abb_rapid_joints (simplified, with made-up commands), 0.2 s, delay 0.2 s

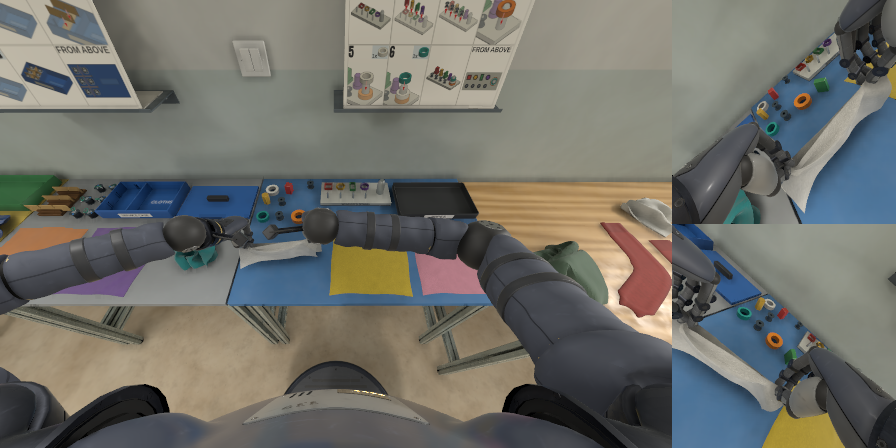R joints 61 13 -85 102 26 -82 78, 493 73 117, 0 5 -100, 98 18 1, 0, tips 18 46 121, 22 59 126, 4 57 125, -12 52 121, -27 54 109. L joints 61 69 -88 119 37 -48 60, 485 260 101, -1 -4 -100, -99 17 0, 0, tips 12 -44 121, 22 -51 126, 4 -57 126, -13 -47 122, -28 -49 109. Torso joints 755. Base. Head 0 52. Camera 125 0 659, 62 0 -79, 0 -100 0
T_ROB_R: MoveAbsJ [60.8,13.0,-84.6,101.7,26.0,-82.4,78.3], v10, fine, tool0;
T_ROB_R: g_MoveTo 0.0;
T_ROB_R: Set_thumb [17.6,45.9,121.2];
T_ROB_R: Set_index [21.7,58.6,125.6];
T_ROB_R: Set_middle [4.4,56.8,124.9];
T_ROB_R: Set_ring [-12.4,51.5,121.2];
T_ROB_R: Set_little [-27.3,53.8,109.3];
T_ROB_L: MoveAbsJ [61.0,68.7,-87.5,118.5,37.2,-48.0,59.8], v10, fine, tool0;
T_ROB_L: g_MoveTo 0.0;
T_ROB_L: Set_thumb [12.4,-43.8,121.3];
T_ROB_L: Set_index [21.8,-51.3,125.9];
T_ROB_L: Set_middle [4.4,-56.7,126.0];
T_ROB_L: Set_ring [-12.5,-47.2,122.2];
T_ROB_L: Set_little [-27.6,-48.9,109.4];
Set_torso [754.6];
Set_base [0.0,0.0,0.0];
Set_head [0.0,52.0];

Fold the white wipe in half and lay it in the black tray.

T_ROB_R: MoveAbsJ [63.6,13.1,-83.0,103.6,29.6,-85.1,77.8], v80, fine, tool0;
T_ROB_R: g_MoveTo 0.3;
T_ROB_R: Set_thumb [18.7,66.0,110.9];
T_ROB_R: Set_index [20.2,41.9,118.3];
T_ROB_R: Set_middle [4.7,48.7,121.0];
T_ROB_R: Set_ring [-12.4,51.4,121.2];
T_ROB_R: Set_little [-27.3,53.7,109.3];
T_ROB_L: MoveAbsJ [64.2,70.0,-86.0,120.6,42.7,-50.9,56.8], v80, fine, tool0;
T_ROB_L: Set_thumb [17.7,-65.7,110.7];
T_ROB_L: Set_index [19.7,-33.1,117.7];
T_ROB_L: Set_middle [4.8,-46.1,120.6];
T_ROB_L: Set_ring [-12.5,-46.8,122.0];
T_ROB_L: Set_little [-27.9,-48.7,109.4];
